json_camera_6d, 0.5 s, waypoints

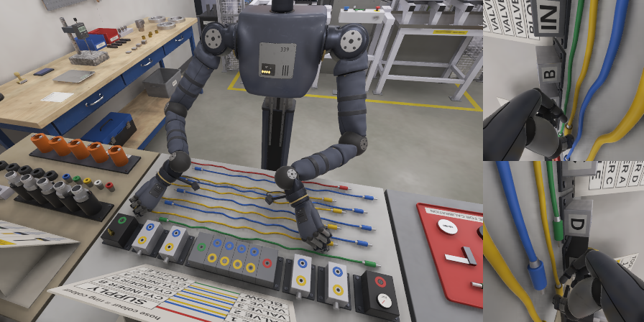R -355 163 804, -74 42 53, -15 66 -74, 10, tips 15 29 124, 15 64 125, 6 43 74, -10 40 66, -21 39 60. L 249 241 686, 76 59 26, 25 -64 72, 11, tips 13 -28 125, 15 -64 125, 6 -44 74, -10 -40 67, -21 -39 59. Base. Camera 674, -4 -72 -70
{"right": {"position": [-0.355, 0.163, 0.804], "rotation": [0.660, 0.623, 0.421, -0.152, 0.659, -0.737], "gripper": 0.010, "thumb": [0.015, 0.029, 0.124], "index": [0.015, 0.064, 0.125], "middle": [0.006, 0.043, 0.074], "ring": [-0.010, 0.040, 0.066], "little": [-0.021, 0.039, 0.060]}, "left": {"position": [0.249, 0.241, 0.686], "rotation": [-0.599, 0.481, 0.640, 0.254, -0.644, 0.722], "gripper": 0.011, "thumb": [0.013, -0.028, 0.125], "index": [0.015, -0.064, 0.125], "middle": [0.006, -0.044, 0.074], "ring": [-0.010, -0.040, 0.067], "little": [-0.021, -0.039, 0.059]}, "base": [0.000, 0.000, 0.000]}

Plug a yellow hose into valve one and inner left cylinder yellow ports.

{"right": {"position": [-0.356, 0.164, 0.805], "rotation": [0.661, 0.622, 0.421, -0.151, 0.659, -0.737], "gripper": 0.003, "thumb": [0.015, 0.034, 0.124], "index": [0.015, 0.060, 0.125], "middle": [0.006, 0.043, 0.075], "ring": [-0.010, 0.040, 0.065], "little": [-0.021, 0.039, 0.059]}, "left": {"position": [0.250, 0.242, 0.687], "rotation": [-0.600, 0.480, 0.640, 0.254, -0.644, 0.721], "gripper": 0.002, "thumb": [0.015, -0.034, 0.124], "index": [0.016, -0.060, 0.125], "middle": [0.006, -0.044, 0.075], "ring": [-0.011, -0.040, 0.066], "little": [-0.021, -0.039, 0.059]}, "base": [0.000, 0.000, 0.000]}
